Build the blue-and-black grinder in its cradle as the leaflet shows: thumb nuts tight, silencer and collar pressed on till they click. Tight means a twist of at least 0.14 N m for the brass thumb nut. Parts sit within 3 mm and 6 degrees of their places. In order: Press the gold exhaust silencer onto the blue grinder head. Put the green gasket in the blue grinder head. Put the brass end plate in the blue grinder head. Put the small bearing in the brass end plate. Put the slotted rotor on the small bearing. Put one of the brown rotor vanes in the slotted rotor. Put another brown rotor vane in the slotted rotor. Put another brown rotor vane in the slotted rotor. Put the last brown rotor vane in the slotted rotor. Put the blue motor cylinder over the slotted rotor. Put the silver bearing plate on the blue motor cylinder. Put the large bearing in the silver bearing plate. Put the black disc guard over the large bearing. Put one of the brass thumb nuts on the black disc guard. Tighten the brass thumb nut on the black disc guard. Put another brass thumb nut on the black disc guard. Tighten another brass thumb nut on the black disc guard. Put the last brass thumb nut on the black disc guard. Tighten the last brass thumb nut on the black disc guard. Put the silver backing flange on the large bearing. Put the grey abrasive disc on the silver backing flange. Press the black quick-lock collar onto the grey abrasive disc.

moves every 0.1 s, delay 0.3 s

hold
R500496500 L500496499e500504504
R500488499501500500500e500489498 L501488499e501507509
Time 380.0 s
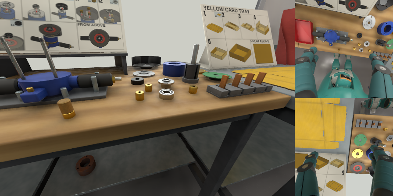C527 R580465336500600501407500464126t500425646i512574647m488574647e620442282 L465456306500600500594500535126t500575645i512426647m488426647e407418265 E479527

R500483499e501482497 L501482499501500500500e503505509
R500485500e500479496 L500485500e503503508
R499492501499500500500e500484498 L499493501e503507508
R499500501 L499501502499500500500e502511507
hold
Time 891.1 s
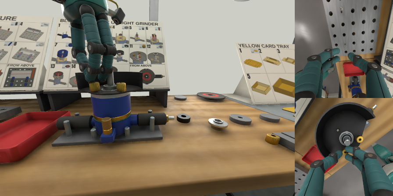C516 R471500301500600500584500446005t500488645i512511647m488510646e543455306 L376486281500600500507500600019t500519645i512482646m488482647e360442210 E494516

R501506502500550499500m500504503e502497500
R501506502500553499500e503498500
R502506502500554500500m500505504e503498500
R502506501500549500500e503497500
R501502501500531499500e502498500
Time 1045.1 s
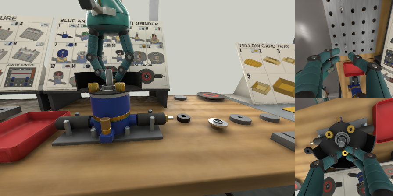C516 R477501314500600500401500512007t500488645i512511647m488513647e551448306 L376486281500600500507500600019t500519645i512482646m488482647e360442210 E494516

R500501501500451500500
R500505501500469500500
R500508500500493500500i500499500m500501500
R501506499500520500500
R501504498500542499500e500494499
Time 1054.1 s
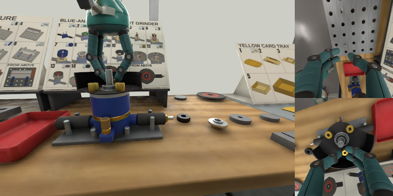C516 R477501314500600500401500513007t500488646i512511647m488512647e550449306 L376486281500600500507500600019t500519645i512482646m488482647e360442210 E494516

R500501501499451500500
R500505500500469500500
R500507499500492500500
R501507499500520500500i500499500m500501500e502497499
R501504499500542500500
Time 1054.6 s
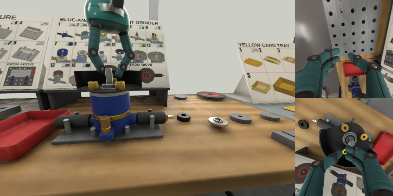C516 R477500315500600500415500447006t500488646i512511647m488511647e550450306 L376486281500600500507500600019t500519645i512482646m488482647e360442210 E494516

R501503498500552499500
R500503498500550499500
R500498499500532499500m500498500
R501495500500509500500
R501495501500481500500
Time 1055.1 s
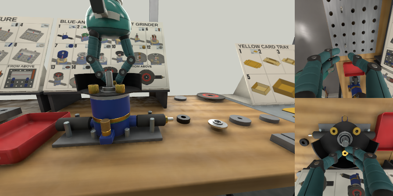C516 R477502314500600500400500495007t500487646i512511646m488513647e551451306 L376487281500600500507500600019t500519645i512482646m488482647e360442210 E494516

R500497501500458500500m500498500e501500500
R499500502500449500500
R500501502500451500500
R500504501500469500500
R500507500500492500500
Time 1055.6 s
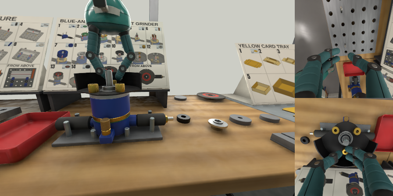C516 R477500314500600500404500472006t500488646i512511647m488511647e550449306 L376486281500600500507500600019t500519645i512482646m488482647e360442210 E494516

R500506499500520500500
R501504498500542500500e500497500
R501504498500552500500i500501500e501493499
R501503498499551499500
R501499499499533499500
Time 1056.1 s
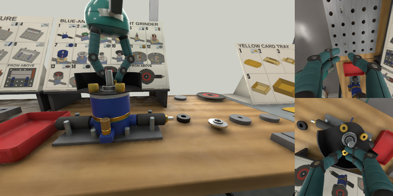C516 R477502314500600500413500450006t500488646i512510646m488511647e550452306 L376486281500600500507500600019t500519645i512482646m488482647e360442210 E494516

R501496500500509500500i500502501
R500496501500481500500
R500498501500458500500i500500501
R500500501500449500500e499505501
R500501502500451500500i500499500
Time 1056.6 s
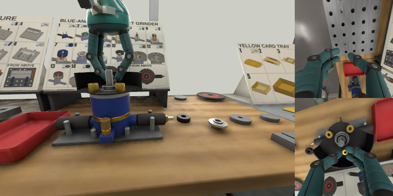C516 R477501314500600500401500512007t500488646i512511646m488512647e551449306 L376486281500600500507500600019t500519645i512482646m488482647e360442210 E494516

R500504501500469500500
R500507499500492500500
R500506499500520500500
R501505499500543500500m500501500e501495499
R501504498499552500500e501493499
